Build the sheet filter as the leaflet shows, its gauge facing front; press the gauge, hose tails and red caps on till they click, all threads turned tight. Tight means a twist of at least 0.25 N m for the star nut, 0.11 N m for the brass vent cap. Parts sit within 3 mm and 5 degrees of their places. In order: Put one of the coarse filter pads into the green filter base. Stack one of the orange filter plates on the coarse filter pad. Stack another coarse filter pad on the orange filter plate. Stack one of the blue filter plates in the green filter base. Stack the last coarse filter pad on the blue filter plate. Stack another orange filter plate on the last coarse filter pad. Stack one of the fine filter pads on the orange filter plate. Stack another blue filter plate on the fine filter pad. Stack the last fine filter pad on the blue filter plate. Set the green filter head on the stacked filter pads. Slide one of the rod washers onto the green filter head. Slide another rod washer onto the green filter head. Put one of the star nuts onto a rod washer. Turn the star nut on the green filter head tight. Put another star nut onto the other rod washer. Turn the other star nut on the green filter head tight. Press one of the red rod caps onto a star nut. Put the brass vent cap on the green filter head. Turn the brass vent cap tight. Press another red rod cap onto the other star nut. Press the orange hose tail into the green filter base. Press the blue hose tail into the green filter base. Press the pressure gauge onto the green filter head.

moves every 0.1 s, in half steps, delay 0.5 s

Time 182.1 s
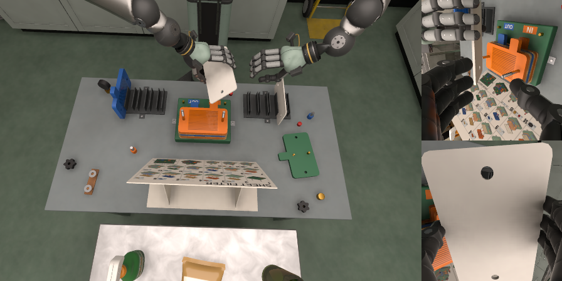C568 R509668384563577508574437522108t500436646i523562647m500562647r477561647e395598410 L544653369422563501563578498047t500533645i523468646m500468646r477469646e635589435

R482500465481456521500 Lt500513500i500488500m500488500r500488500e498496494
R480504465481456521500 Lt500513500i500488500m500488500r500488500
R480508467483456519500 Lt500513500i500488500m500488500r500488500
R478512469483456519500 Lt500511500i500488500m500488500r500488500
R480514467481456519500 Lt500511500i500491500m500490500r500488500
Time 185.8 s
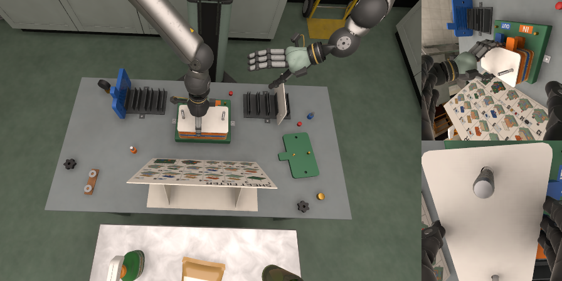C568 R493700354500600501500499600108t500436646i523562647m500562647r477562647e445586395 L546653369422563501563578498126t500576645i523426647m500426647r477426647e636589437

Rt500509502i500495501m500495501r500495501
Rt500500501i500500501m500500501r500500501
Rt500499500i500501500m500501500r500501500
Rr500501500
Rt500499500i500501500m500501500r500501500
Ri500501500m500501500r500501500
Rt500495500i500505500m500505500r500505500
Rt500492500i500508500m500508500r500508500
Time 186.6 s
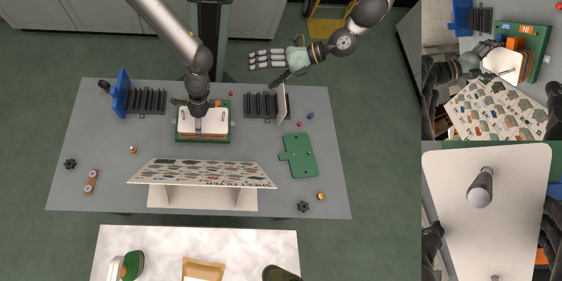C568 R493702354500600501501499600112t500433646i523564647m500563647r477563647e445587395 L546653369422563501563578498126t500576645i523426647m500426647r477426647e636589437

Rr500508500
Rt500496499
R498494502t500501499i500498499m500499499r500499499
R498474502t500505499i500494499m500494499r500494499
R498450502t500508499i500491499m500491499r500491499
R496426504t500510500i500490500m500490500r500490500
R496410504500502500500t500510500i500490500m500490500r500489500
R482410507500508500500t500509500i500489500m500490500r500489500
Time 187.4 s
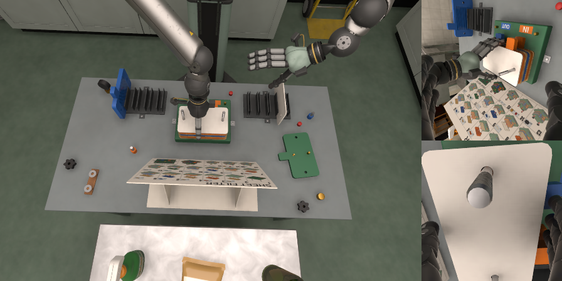C568 R493702354500600501501499600126t500425646i523572647m500572647r477573647e445587395 L546653369422563501563578498126t500576645i523426647m500426647r477426647e636589437

R467426512500518500500t500507500i500489500m500489500r500489500
R445456517502530500500t500506499i500489500m500488500r500489500
R427484522502538500500t500507499i500489500m500488500r500488500
R413500527500544500500t500508499i500488500m500488500r500488500e423500512
R407504529500548500500t500509500i500488500m500488500r500488500e417500518
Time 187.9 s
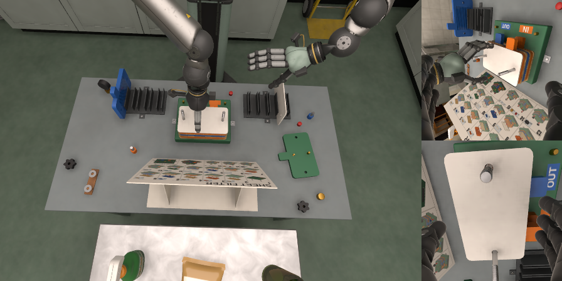C568 R493687354500600500501500600107t500436645i523560646m500560647r477560647e442577396 L546653369422563501563578498126t500576645i523426647m500426647r477426647e636589437

R409502531502550498500t500510500i500488500m500488500r500488500e419508522
R409502531502550500500t500510500i500488500m500488500r500488500e417508528
R407502531500552500500t500510500i500488500m500488500r500488500e422508532
R405504531500552500500t500510500i500488500m500489500r500489500e426508536
R405504529500550500500t500511500i500495500m500495500r500495500
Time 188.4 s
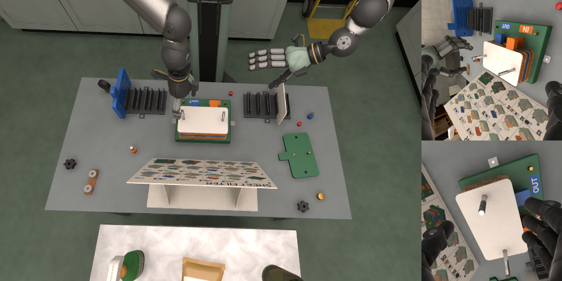C568 R477677358500600500530500595080t500446645i523544646m500543647r477543647e423571398 L546653369422563501563578498126t500576645i523426647m500426647r477426647e636589437

R405502529500550500500t500512500i500495500m500496500r500496500
R407502529502550500500t500512500
R405502529502552500500t500512500i500498500m500498500r500498500
R411502529500548500500t500504499i500497499m500496499r500496499
R413504529500548500500t500501500i500499500m500499500r500499500e449506551
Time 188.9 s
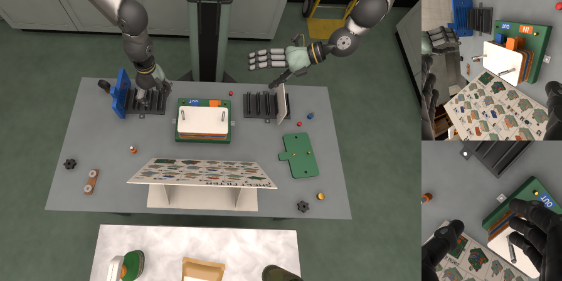C568 R453678365500600500571500570050t500459645i523527646m500526647r477526647e400572407 L546653369422563501563578498126t500576645i523426647m500426647r477426647e636588437

R423504526500542500500t500502500i500500501
R433504521500536502500t500504499i500499500m500499500r500499500
R453512516500526502500t500511497i500496499m500495499r500495499
R470518510500516500500t500502500i500501500m500501500r500501500
R486514505500508500500t500500501
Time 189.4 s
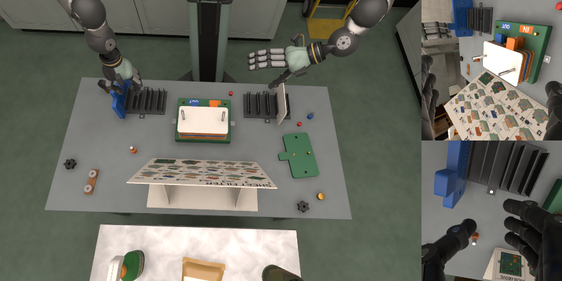C568 R427678372501600500596499529031t500473645i523522646m500522646r477522647e380576421 L546653369422563501563578498126t500576645i523426647m500426647r477426647e636588437

hold
Ri500501500
hold
hold
hold
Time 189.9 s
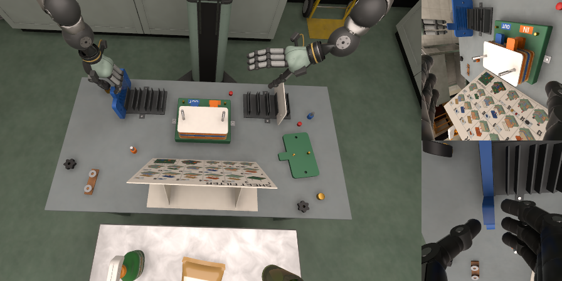C568 R412682377500600500600500500022t500479643i523520646m500519646r477519646e372578431 L546653369422563501563578498126t500576645i523426647m500426647r477426647e636588437

hold
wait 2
R502512502
R502526504
R500532504
R500528502
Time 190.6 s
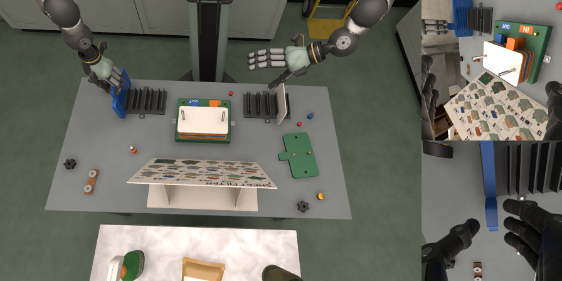C568 R411682377500600500600500499028t500476645i523522646m500522646r477522646e372578431 L546653369422563501563578498126t500576645i523426647m500426647r477426647e636588437

R500516502
hold
hold
R500498502
Rt500502500i500499500m500499500r500499500
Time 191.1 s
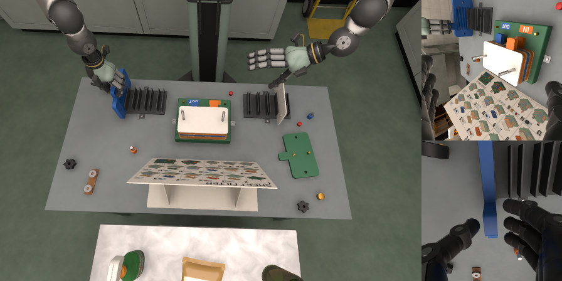C568 R412688377500600501600500499028t500476645i523522646m500522646r477522646e372581429 L546653369422563501563578498126t500576645i523426647m500426647r477426647e636588437

Rt500505500i500495500m500496500r500496500
hold
Rt500505500i500495500m500496500r500496500
Rt500505500i500495500m500496500r500495500
Rt500505500i500495500m500496500
Rt500505500i500495500m500496500r500495500
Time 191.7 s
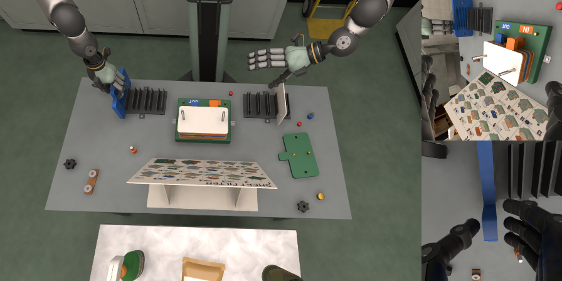C568 R412689377500600500600500499027t500477645i523521646m500522646r477522646e373582429 L546653369422563501563578498126t500576645i523426647m500426647r477426647e636588437

Rt500505500i500495500m500496500r500495500
Rt500499500i500495500m500501500r500495500
Rt500499500i500495500r500495500
Ri500495500r500495500
Ri500494500r500495500
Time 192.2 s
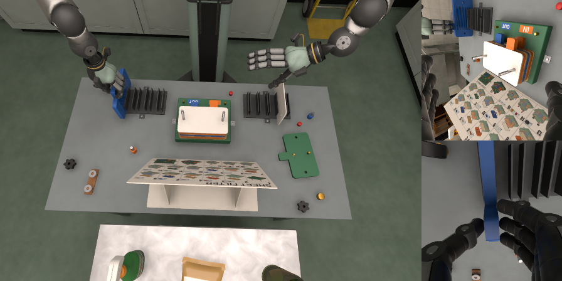C568 R412689377500600500600500499015t500484645i523514647m500516646r477515646e373582429 L546653369422563501563578498126t500576645i523426647m500426647r477426647e636588437

Rr500495500
Rt500507497i500497498m500497499r500498499
Rt500516493i500494496m500493497r500495496
Rt500521490i500491495m500489496r500492495
R500494502t500520490i500492496m500488496r500492496 L496500504
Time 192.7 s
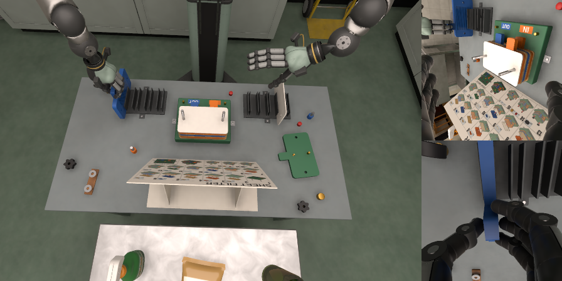C568 R412689377500600500600500499016t500483646i523508647m500516647r477509647e373582429 L546653369422563501563578498126t500576645i523426647m500426647r477426647e636588437

R500476502t500521489i500493497m500484495 L479502511500500502500
R502454502500500500500t500524487m500481493r500496499 L457506520
R504434500t500525485i500496498m500477490r500494497e498468506 L436510531500500504500
R506422498500500498500t500525483i500496498m500474488r500494496e500462506 L420514538
R520418499502500492500t500526483i500495498m500470486r500493496 L414514539498500506500
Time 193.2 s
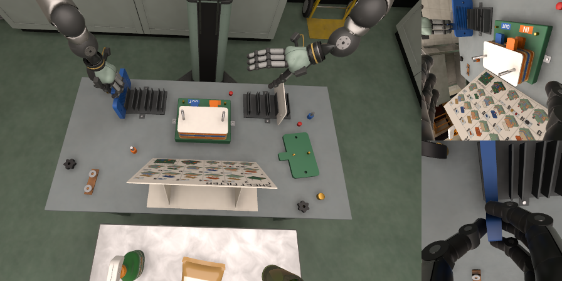C568 R411689377500600501600500499011t500488644i523500644m500517646r477502643e373582429 L546653369422563501563578498126t500576645i523426647m500426647r477426647e636588437

R540418500501500484500t500524485m500468486r500496499 L408514541498500506500
R560438503503498474500t500522486i500497499m500467485 L408514541500498506500
R576460500504498466500t500520488i500500501m500464483 L408514543500500506500e470522462
R584472500504498464500m500462481 L410516541500500506500e466524460
R586476500504498462500 L418514536e466524462
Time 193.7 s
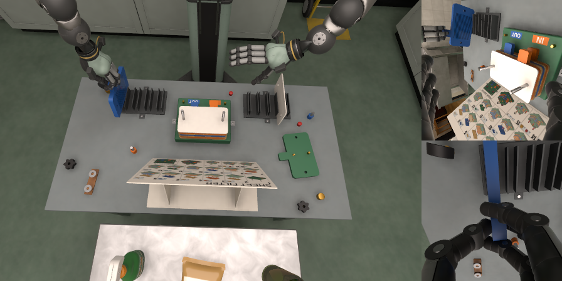C568 R412675377502600501600498499009t500494642i523496642m500521648r477493639e371576432 L530656375421561501561579498126t500576645i523426647m500426647r477426647e635591434

R588476499504498462500r500499499 L432510534498500504500e466522466
R586476502504500462500 L449508527498500504500
R586476502502500462500 L473502515
R586476500502498460500t500519489i500500501m500461480r500499500e502522494
R588476499502498460500e504524492
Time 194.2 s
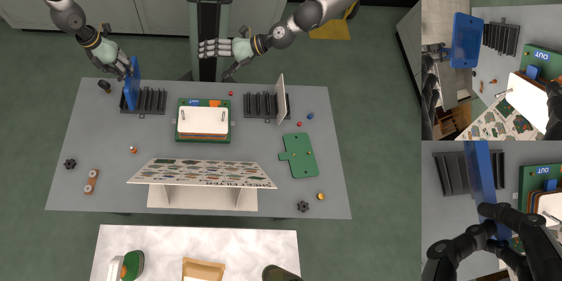C568 R431662376529596504596471499008t500497640i523494642m500523649r477490639e370574434 L504660385417556501556583499126t500576645i523426647m500426647r477426647e628598425

R584478500502500462500e503528490
R574480500504500466500 L502500502
R556484501503500474500
R532494502501500484500t500518489i500501500m500460478
hold
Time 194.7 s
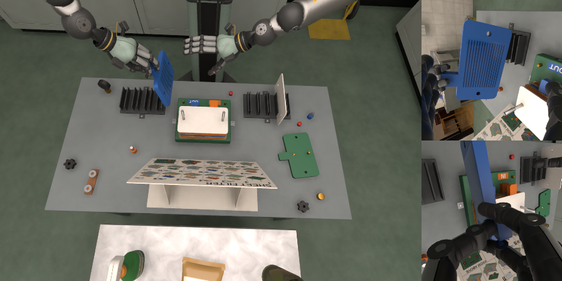C568 R456656377560580507580440499008t500497641i523494643m500523649r477490638e370579433 L494661389416555501555584498126t500576645i523426647m500426647r477426647e622602419

hold
hold
Rt500518490i500502502e502512500 L490510499492500506500
L480524493485502513500
L472530493483502515500
